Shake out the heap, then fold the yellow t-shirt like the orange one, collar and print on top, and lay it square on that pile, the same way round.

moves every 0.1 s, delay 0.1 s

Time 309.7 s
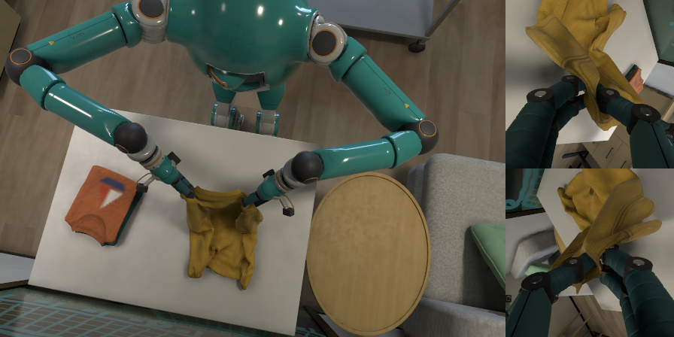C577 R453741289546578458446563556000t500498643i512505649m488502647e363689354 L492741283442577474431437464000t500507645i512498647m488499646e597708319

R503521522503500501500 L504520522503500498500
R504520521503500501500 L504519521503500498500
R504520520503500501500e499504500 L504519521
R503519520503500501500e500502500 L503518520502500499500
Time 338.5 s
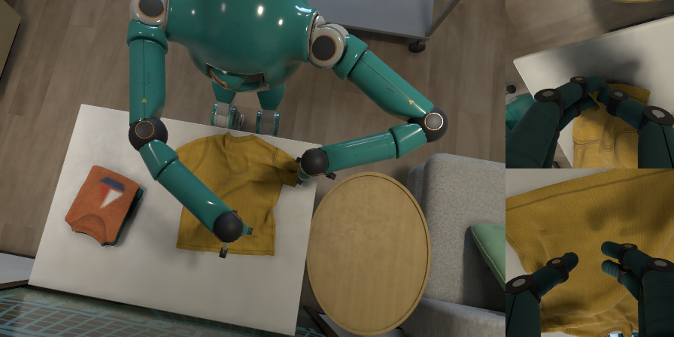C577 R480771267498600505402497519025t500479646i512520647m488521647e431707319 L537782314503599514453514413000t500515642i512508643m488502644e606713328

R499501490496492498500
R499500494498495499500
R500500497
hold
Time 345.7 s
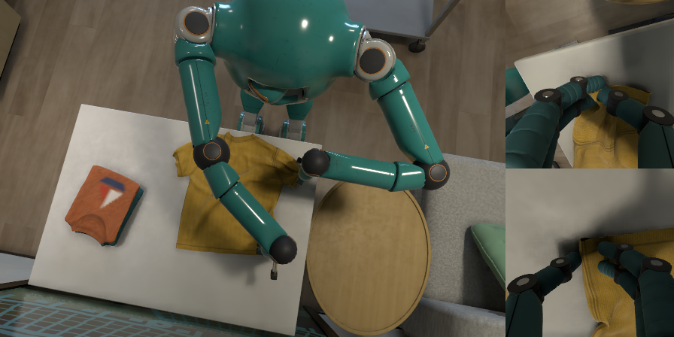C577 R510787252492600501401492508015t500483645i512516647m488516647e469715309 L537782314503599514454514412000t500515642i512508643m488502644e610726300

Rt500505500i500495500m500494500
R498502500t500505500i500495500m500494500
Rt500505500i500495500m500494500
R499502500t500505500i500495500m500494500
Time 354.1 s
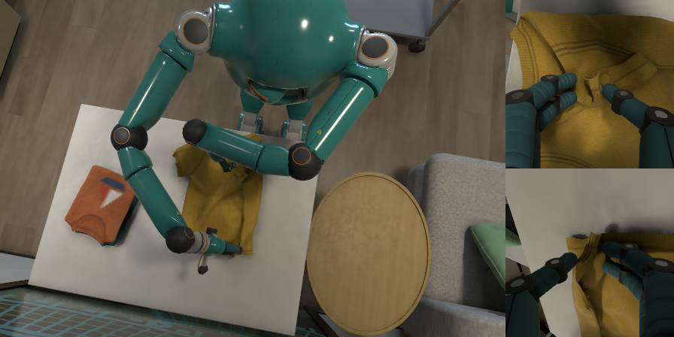C577 R480781252552585491416553514027t500478645i512521647m488521646e413724322 L478780323537593493499493400027t500522646i512478647m488478647e526710303

R497495500 L494494499
R497494501 L494493498
R497493501 L493492498e494490504
R498494501 L494493498e494487504
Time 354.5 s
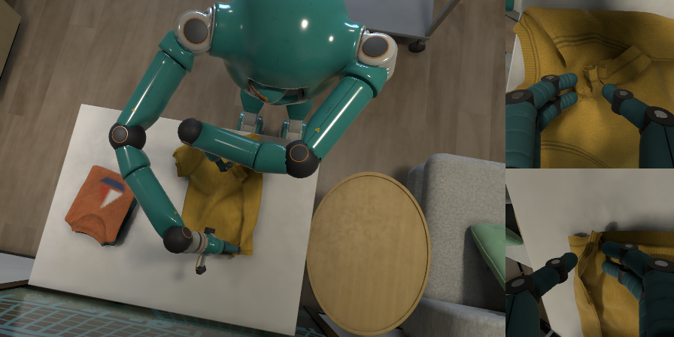C577 R479779252552585491416553514026t500478645i512521647m488521646e412723322 L475777322537593494500493400026t500522646i512479647m488479646e524709304

R498495500 L495494498500501500500e497488503
R498496500500500502500 L496495498502506501500e499493501
R498495499500500505500 L496496498504512502500
R498496500501500506500 L496496498504515503500
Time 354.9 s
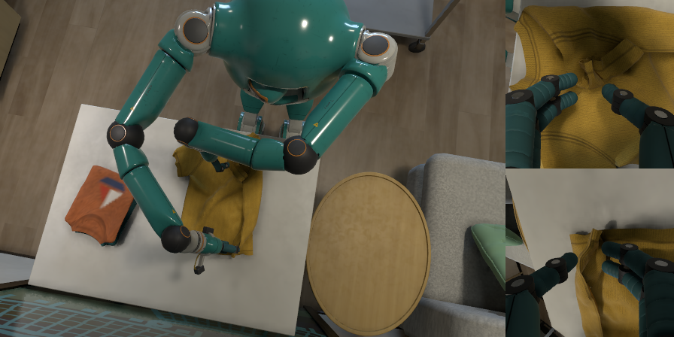C577 R478776252551586491415551514026t500478645i512521647m488521646e412722323 L473774322535593493494495400026t500522646i512479647m488479646e522704306

R499496500501500506500 L496496497504515503500
R499497499501500506500 L497496497504515503500
R499497499501500505500 L497497497504515503500
R498497498501500505500 L497497497504515503500
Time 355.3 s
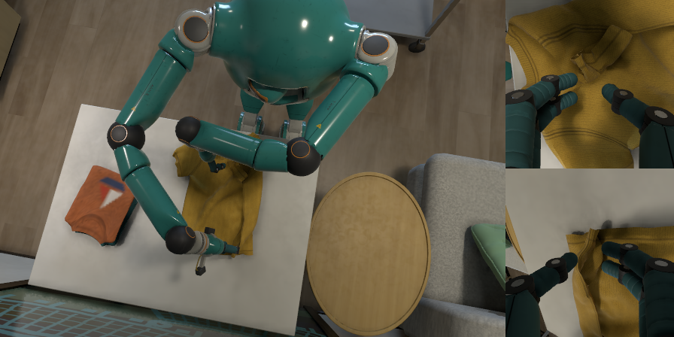C577 R477775252543590493411543515026t500478645i512521647m488521646e413718321 L471773320529595491471500404026t500522646i512479647m488479646e524703304

R498497498501500506500 L496497497504514503500
R498497498501500506500 L497496497504515503500
R499497498501500506500 L497497497503515503500
R498497498501500506500 L497497496503515503500
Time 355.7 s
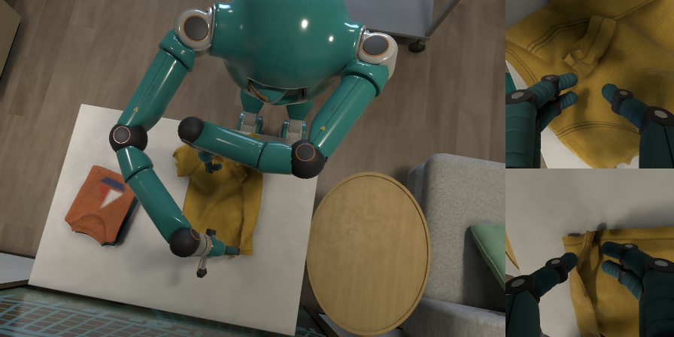C577 R476774251535593494408536515026t500478645i512521647m488521646e416715319 L470771319523597491451504413026t500522646i512479647m488479646e526703303

R498497497501500506500 L497497496504515503500
R498497497501500505500 L497497496504515502500
R498498497501500505500 L497498496504515502500
R498498497501500506500 L498498496504514503500
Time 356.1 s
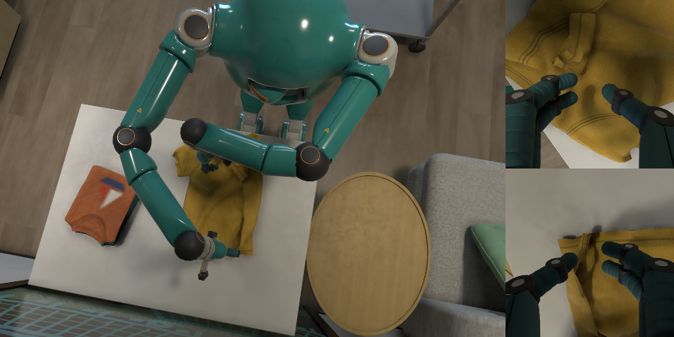C577 R475773250527596495405528516026t500478645i512521647m488521646e419713317 L468770317517598491432506427026t500522646i512479647m488479646e529702301

R499498496501500506500 L498498495504514503500
R498498496501500506500 L498499495504515503500
R498499496501500506500 L498499495504515503500
R498500496501500506500 L498499495504515503500
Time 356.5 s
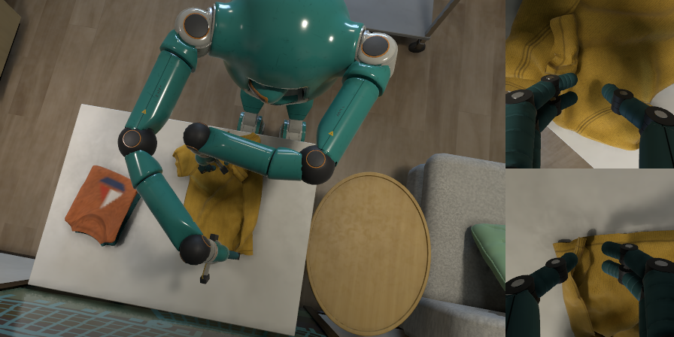C577 R473772248519598496403519516026t500478645i512521647m488521646e423711315 L467769316511599494418506443026t500522646i512479647m488479646e532703299

R498499495501500505500 L499499495504515503500
R498499495501500505500 L499499495504515503500
R498500496501500506500 L499500495504514503500
L499500497502509502500
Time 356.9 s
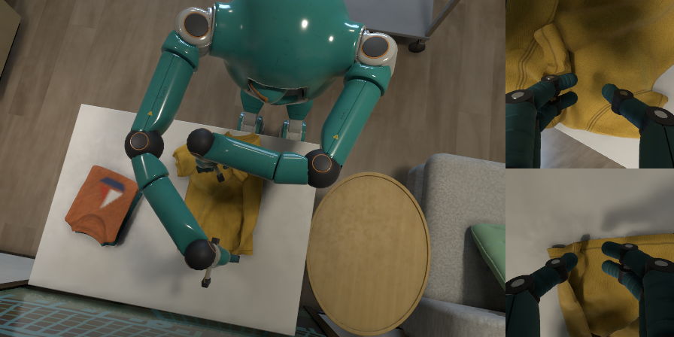C577 R472772246511599498402511516026t500478645i512521647m488521646e428709313 L466769313506600498407505463026t500522646i512479647m488479646e535704297

L500500499
R499500500
R499500500
hold
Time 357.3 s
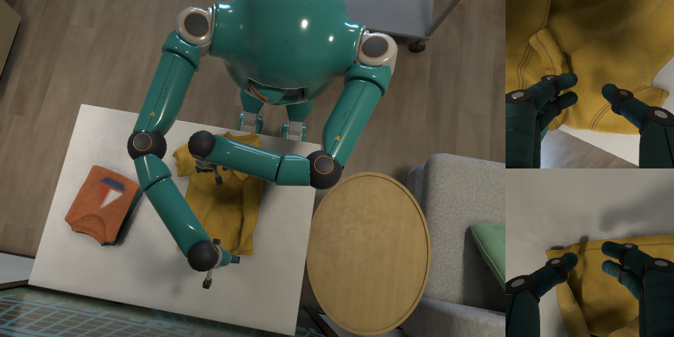C577 R472771246509600498402509516026t500478645i512521647m488521646e430708312 L466769313505600499405504469026t500522646i512479647m488479646e536705297

hold
B500499500
B499494500
B499487500
B498480500
B497474500
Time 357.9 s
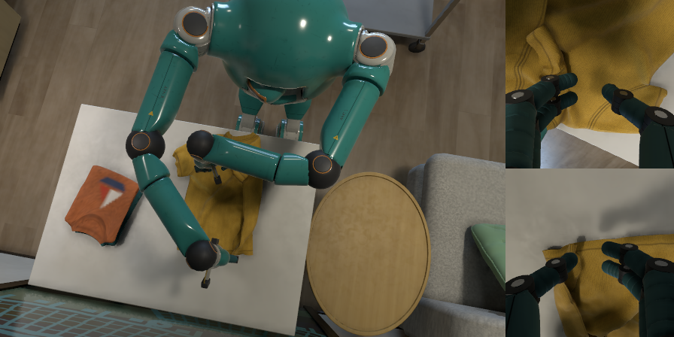C577 R470771247509600498402509516026t500478645i512521647m488521646e428709313 L464769313504600499405504468026t500522646i512479647m488479646e534705297

B497470499
B497467499
B496466500
B496466500
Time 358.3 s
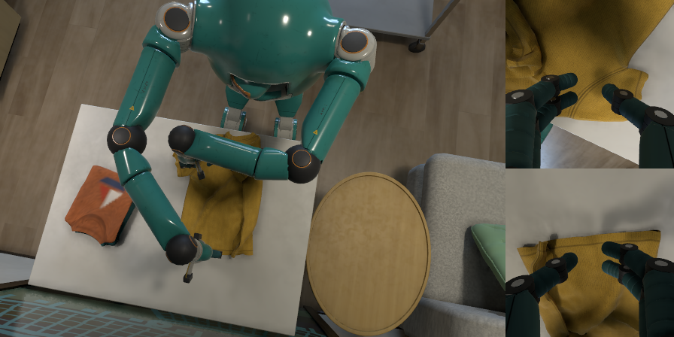C577 R458771250509600498402509516026t500478645i512521647m488521646e415708316 L452769317504600499405504468026t500522646i512479647m488479646e522705301

B496467500
B497470499
B497474499
B498480500
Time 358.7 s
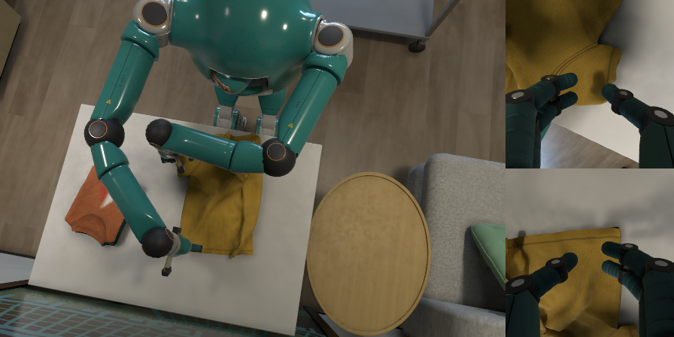C577 R444771254509600498402509516026t500478645i512521647m488521646e402709320 L438769321505600499405504469026t500522646i512479647m488479646e508705305

B499486500
B499493500
hold
hold
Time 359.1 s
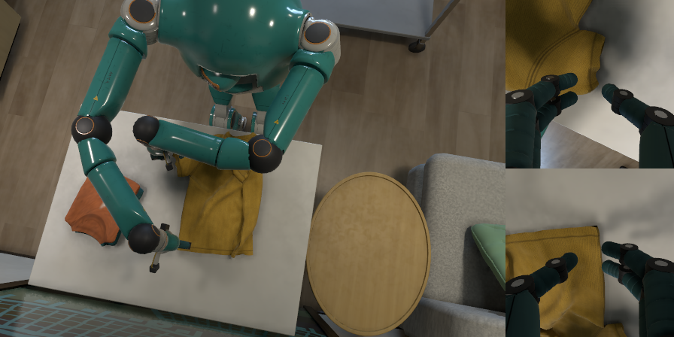C577 R437772256509600498402509516026t500478645i512521647m488521646e395709322 L431769323505600499405504469026t500522646i512479647m488479646e501705306

hold
hold
hold
hold
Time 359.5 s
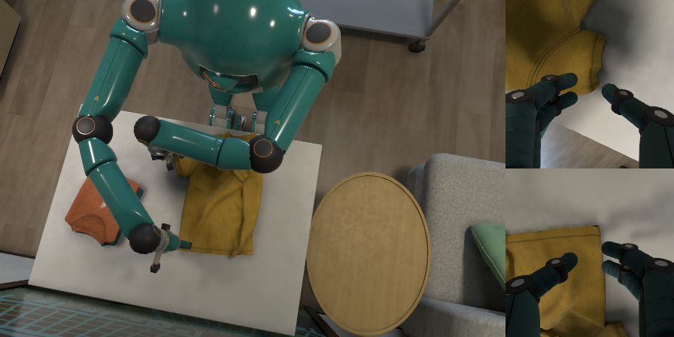C577 R438771256509600498402509516026t500478645i512521647m488521646e396709322 L432769323505600499405504469026t500522646i512479647m488479646e502705306

hold
L504500499i500501500
L508500499500501500500
L514500498
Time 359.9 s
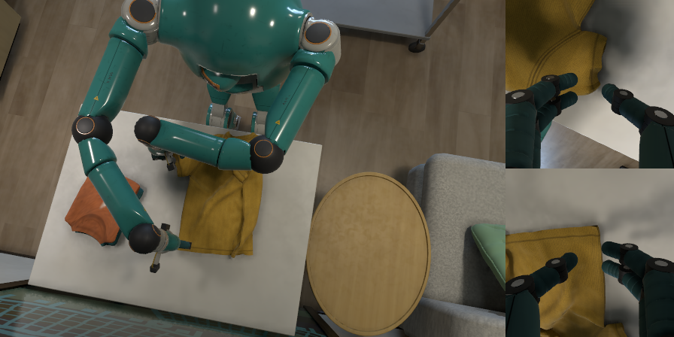C577 R437771256509600498402509516026t500478645i512521647m488521646e395709322 L433769322505600499405504469026t500522646i512479647m488479646e502705306

L520501497500502500500
L526501496501503501500
L530501495501503501500
L532500494500503501500
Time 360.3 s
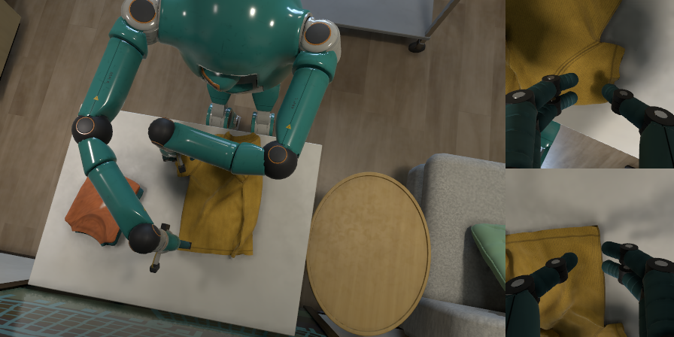C577 R437771256509600498402509516026t500478645i512521647m488521646e395709322 L442769321503600499404503472026t500522646i512480647m488479646e510705303

L534501494500504500500
L534501495501504500500
L534501495501503500500
L534500495501503500500
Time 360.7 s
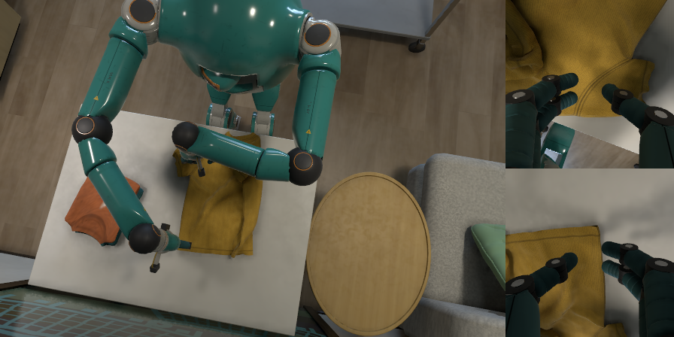C577 R437771256509600498402509516026t500478645i512521647m488521646e395709322 L457770319502600499403502477026t500522646i512480647m488479646e525705299

L534500495500504500500
L534501495500504500500
L534501494501503500500
L534501494501503500500
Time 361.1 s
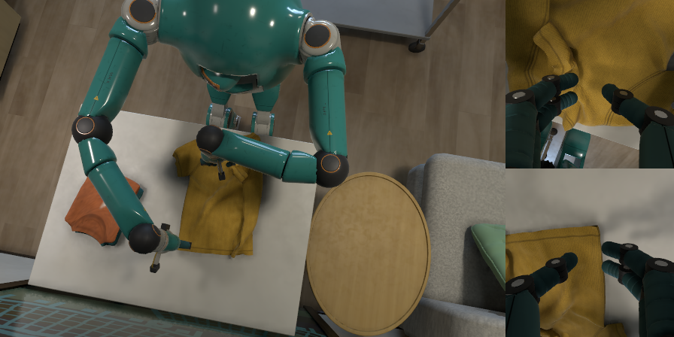C577 R437771256509600498402509516026t500478645i512521647m488521646e395709322 L471770317501600499402501482026t500522646i512480647m488479646e540704298

L533501495501503500500
L533500495500504501500
L532500495500503501500
L528501495500503500500e529494509
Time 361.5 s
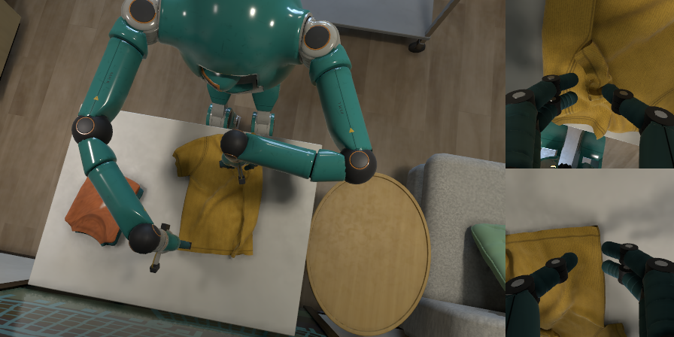C577 R437771256509600498402509516026t500478645i512521647m488521646e395709322 L486770314500600499401500487026t500522646i512480647m488479646e556704300

L522501496
L515500498501502500500
L511501499
L506500499
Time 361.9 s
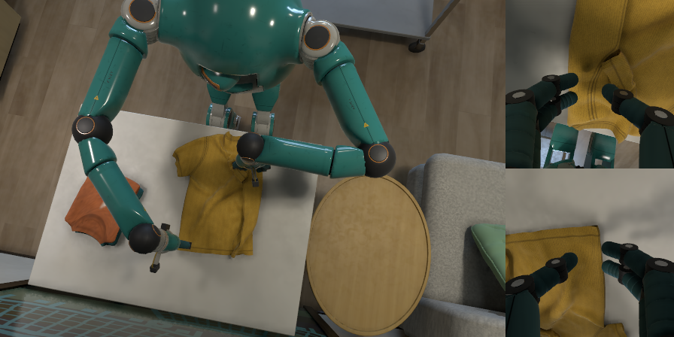C577 R437772256509600498402509516026t500478645i512521647m488521646e396708322 L494770313500600500400500490026t500522646i512480647m488479646e567703303

hold
hold
hold
L500502502t500504500i500496500m500497500
L501504505500499500500
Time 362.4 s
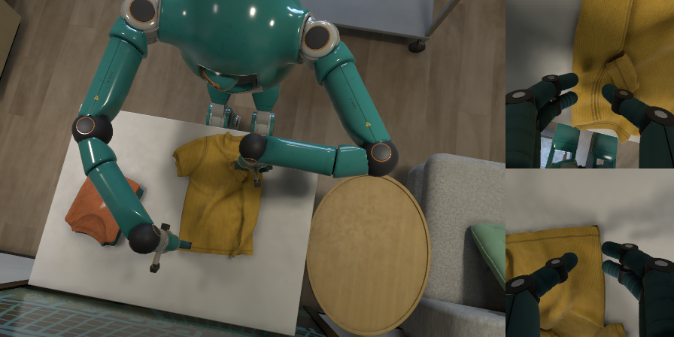C577 R437771256509600498402509516026t500478645i512521647m488521646e396708322 L495770313500600500400500490026t500522646i512480647m488479646e569702304

L501508509500498500500m500497500
L502511511500497500500
L502514512500496500500
L501515512500495500500
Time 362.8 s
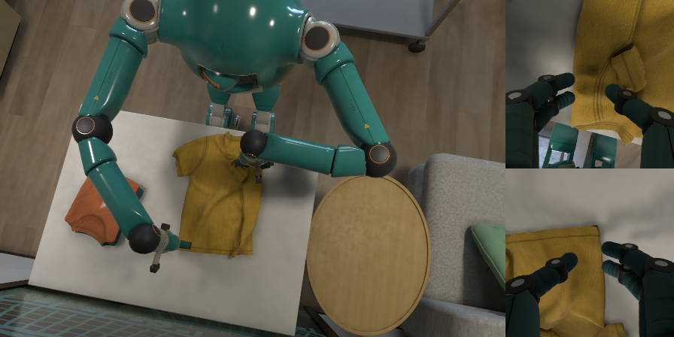C577 R437771256509600498402509516026t500478645i512521647m488521646e396708322 L496774317500600500401500487033t500526646i512476647m488476647e569704304

L497517508500495500500
L493517503500496500500
L488513500500496500500
L483507499
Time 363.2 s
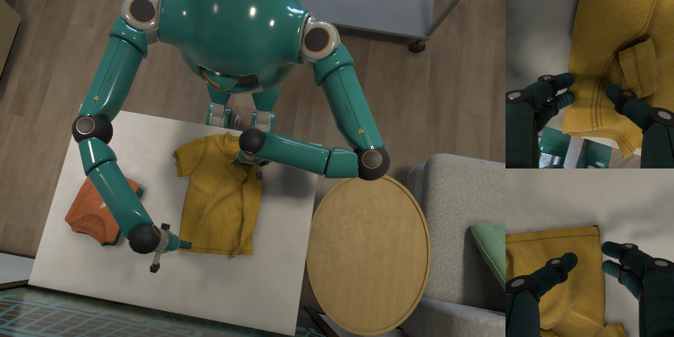C577 R437771256509600498402509516026t500478645i512521647m488521646e396708322 L494781319500600500402500480033t500526646i512476647m488476647e566710303

L479503498
L477501496
L477500495e477500494
L477500495e477499495
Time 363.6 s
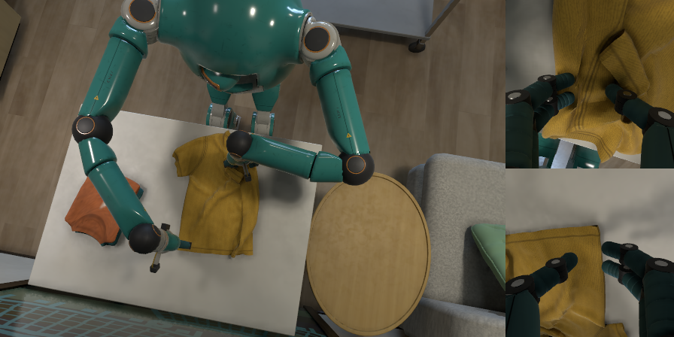C577 R437771256509600498402509516026t500478645i512521647m488521646e396708322 L485783318500600500402500479033t500526646i512476647m488476647e558713300

L477500496500499500500
L477500496499498500500
L478501496
L477500495500499501500
